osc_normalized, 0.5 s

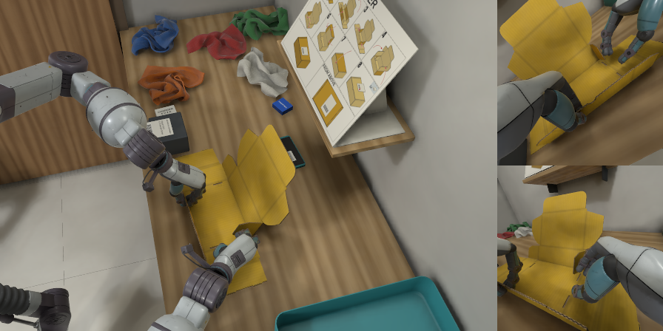R 681 -24 47, -2 66 -75, 97 19 13, 34, tips 21 31 153, 30 85 155, 6 85 154. L 590 147 45, -12 1 -99, -99 6 12, 0, tips 22 -46 152, 25 -64 153, 6 -63 153. Base. Camera 549 -699 1239, 16 61 -78, 96 -26 0

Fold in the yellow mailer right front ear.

[-0.339, -0.476, 0.086, 0.082, 0.150, -0.084, 0.44, 0.000, 0.000, 0.000, 0.000, 0.000, 0.000, 0.000, 0.000, 0.000, 0.000, 0.000, 0.000, 0.000, 0.000, 0.000, 1.00, 0.000, 0.000, 0.000, 0.000, 0.000, 0.000, 0.000, 0.000, 0.000, 0.000, 0.000, 0.000]
